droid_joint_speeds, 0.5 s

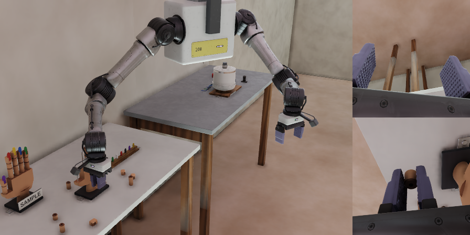R joints -9 52 10 71 54 -77 39, 316 -674 893, 0 -1 -100, -87 -49 0, 17. L joints 48 9 -51 74 41 -101 45, 576 53 1013, 0 0 -100, 0 -100 0, 94. Torso joints 525. Camera 1620 -1139 1719, -79 49 -38, 53 85 0

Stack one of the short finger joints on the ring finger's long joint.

[-0.78, 0.07, 0.74, 0.73, 0.19, -0.29, 0.20, 1.00, 0.00, 0.00, 0.00, 0.00, 0.00, 0.00, 0.00, 0.00, 0.000]
